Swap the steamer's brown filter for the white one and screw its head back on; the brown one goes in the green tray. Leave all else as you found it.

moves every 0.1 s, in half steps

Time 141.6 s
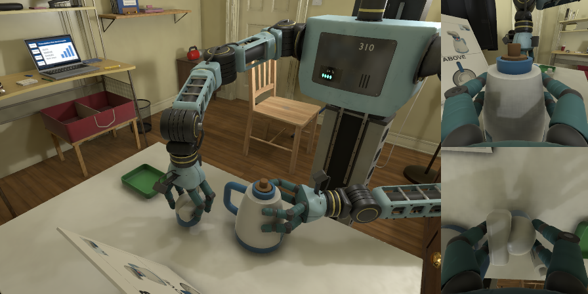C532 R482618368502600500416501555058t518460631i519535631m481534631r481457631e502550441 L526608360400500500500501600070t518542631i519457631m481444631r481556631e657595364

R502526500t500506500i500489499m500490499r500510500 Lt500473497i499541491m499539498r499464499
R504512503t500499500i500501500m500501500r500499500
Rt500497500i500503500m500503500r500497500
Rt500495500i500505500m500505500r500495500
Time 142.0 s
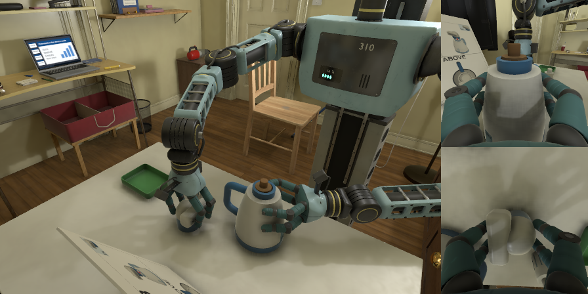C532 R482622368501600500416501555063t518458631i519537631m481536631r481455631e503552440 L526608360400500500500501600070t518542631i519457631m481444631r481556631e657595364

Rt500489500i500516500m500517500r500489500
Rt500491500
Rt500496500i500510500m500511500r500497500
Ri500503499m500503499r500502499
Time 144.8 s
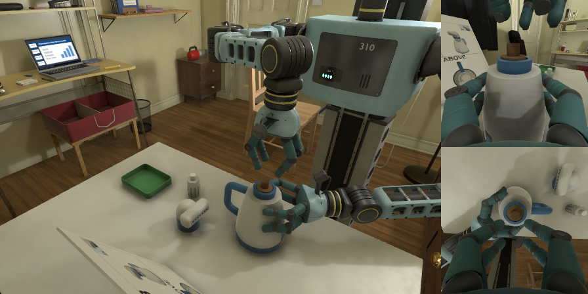C532 R528583364500600500416500555030t518477631i519523631m481523631r481477631e504535437 L527608360400500500500501600070t518542631i519456631m481444631r481555631e657595364

R498534500t500504500i500496500m500496500r500504500
R496544499502500500500t500504499i500493499m500494499r500506499
R498542500t500504500i500496500m500496500r500504500
R500528500t500505499i500492498m500492498r500507498
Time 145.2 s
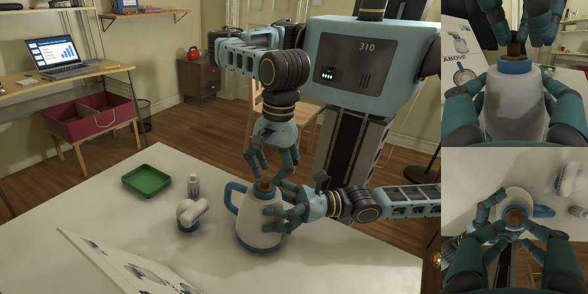C532 R528589364500600500416500555022t518480631i519519631m481519631r481481631e504537436 L527608360400500500500501600070t518542631i519456631m481444631r481555631e657595364

R502516502t500499500i500499500m500500501r500499500
Rt500499500i500501500m500501500r500499500
Rt500503501i500498501m500498501r500502501
Rr500503501
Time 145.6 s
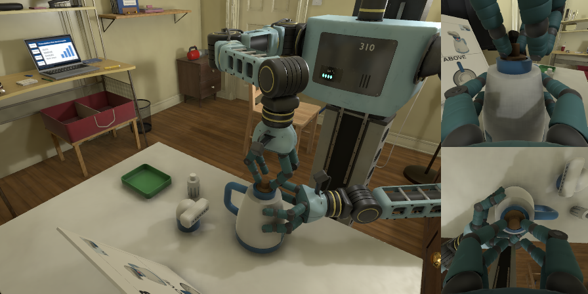C532 R528591364500600501416500555019t518481631i519517631m481518631r481482630e504538436 L527608360400500500500501600070t518542631i519456631m481444631r481555631e657595364

hold
Rt500502499i500497499m500497499r500502499
Rt500505498i500491497m500492497r500507498
Rt500504498i500493497m500494498r500505498
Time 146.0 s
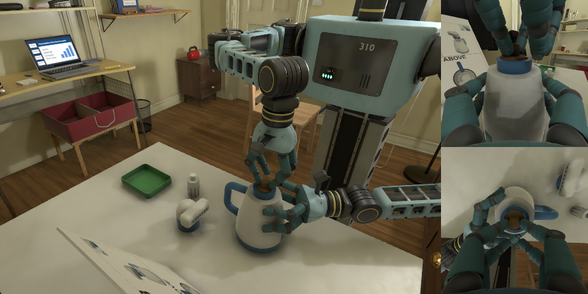C532 R528591364500600501416500555013t518485631i519515631m481511630r481487630e504538436 L527608360400500500500501600070t518542631i519456631m481444631r481555631e657595364

Rt500505498i500493497r500505498
Rr500502499
hold
Rt500504499i500493498m500499500
Li499542491m499539498r499465499
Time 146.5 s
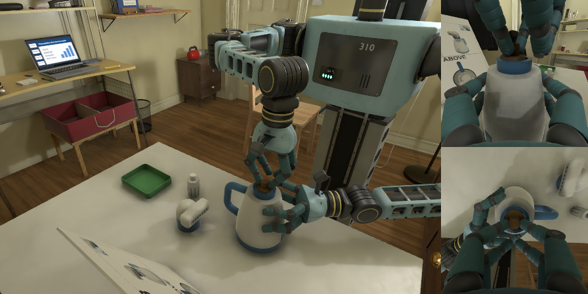C532 R528591364500600501416500555013t518485631i519515631m481509629r481490629e504538436 L527608360400500500500501600070t518542631i519456631m481444631r481555631e657595364

Rt500505499i500492498r500501500
hold
R502486502
R502464502t500503499i500494498m500501500r500499501
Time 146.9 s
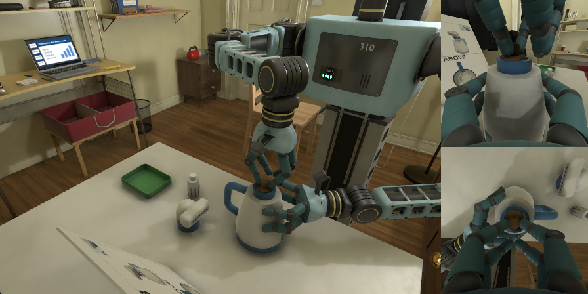C532 R528590364500600501416500555013t518485631i519515631m481508629r481491629e504538436 L527608360400500500500501600070t518542631i519456631m481444631r481555631e657595364

R502436502i500495498m500502500r500498501
R502414502
R502408502t500502499i500496499m500503501r500497501
R502416502i500497499m500503501r500497501
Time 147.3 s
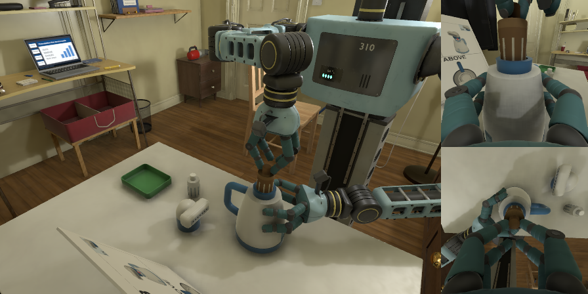C532 R528579364500600500416500555013t518485631i519515631m481510629r481489630e505533436 L527608360400500500500501600070t518542631i519456631m481444631r481555631e657595364

R502438502
R502464502t500503499i500495498m500499500r500500499 Li499542490m499539498r499465499
R502484502t500504499i500492497m500497499r500503499 Li499542490m499539498r499465499
Rt500505498i500491496m500495498r500505498 Li499542490m499539498r499465499
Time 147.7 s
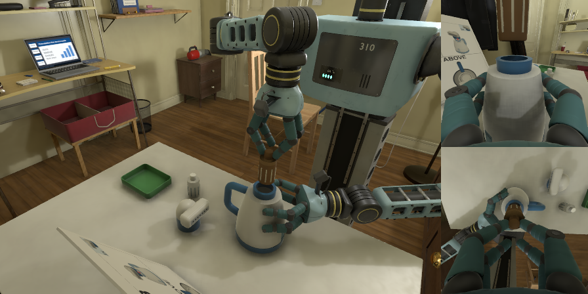C532 R528571364500600501416500555013t518485631i519515631m481511630r481488630e505529436 L527608360400500500500501600070t518542631i519456631m481444631r481555631e657595364

Rt500506498i500490496m500495498 Li499542490m499539498r499465499
Ri500491497 Li499542490m499539498r499465499
R497498506m500499500 Li499542490m499539498r499465499
R477496519i500492497 Li499542490m499539498r499465499
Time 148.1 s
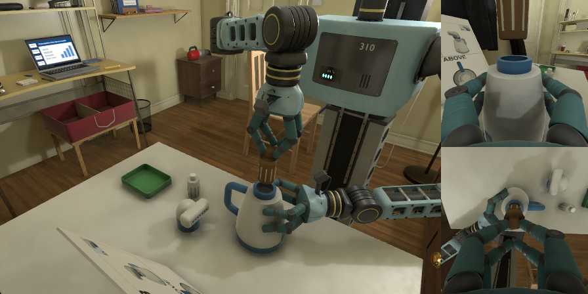C532 R528571364500600501416500555012t518485631i519514631m481507628r481491628e505529436 L527608360400500500500501600070t518542631i519456631m481444631r481555631e657595364

R450496535t500505499i500493498m500501501r500500501 Li499542490m499539498r499465499
R422502551t500504499r500499501 Li499542491m499539499r499465499
R404510562i500494498m500502501r500498501 Li499542491m499539499r499465499
R395518569t500503499i500495498m500503501r500497501 Li499542490m499539498r499465499
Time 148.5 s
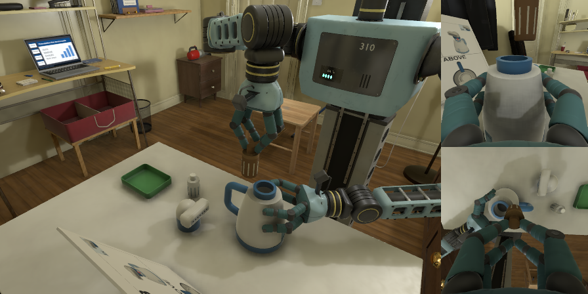C532 R517571370500600500416500555013t518485631i519514631m481508629r481491629e499530443 L527608360400500500500501600070t518542631i519456631m481444631r481555631e657595364

R390526571t500502499i500496499m500503501r500497501 Li499542490m499539498r499465499
R390532573m500503501r500497501 Li499542490m499539498r499465499
R390534571t500501500i500497499m500503501r500497501 Li499542490m499539498r499465499
R392534571 Li499542490m499539498r499465499
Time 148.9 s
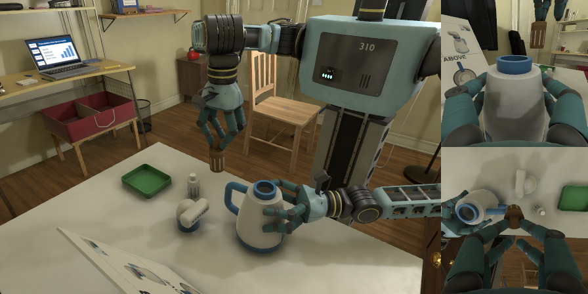C532 R499576381500600500416500555014t518485631i519515631m481511630r481488630e492533456 L527608360400500500500501600070t518542631i519456631m481444631r481555631e657595364

R392534571t500503499i500495498m500501500r500499500 Li499542490m499539498r499465499
R392534571t500503499i500496499 Li499542490m499539498r499465499
R390536571 Li499542490m499539498r499465499
R390536571m500499500r500501500 Li499542490m499539498r499465499
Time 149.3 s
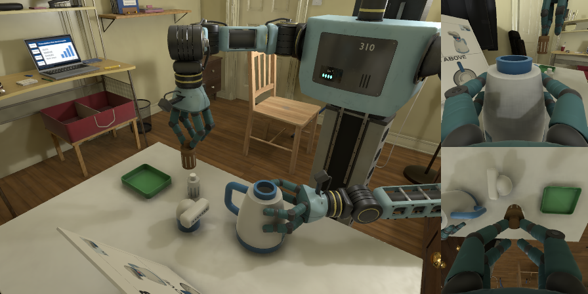C532 R481582392500600500416500555014t518485631i519515631m481512630r481487630e489536467 L527608360400500500500501600070t518542631i519456631m481444631r481555631e658595364

R392538571t500503499i500495498 Li499542490m499539498r499465499
R397546569 Li499542490m499539498r499465499
R399554566 Li499542490m499539498r499465499
R404566562 Li499542490m499539498r499465499
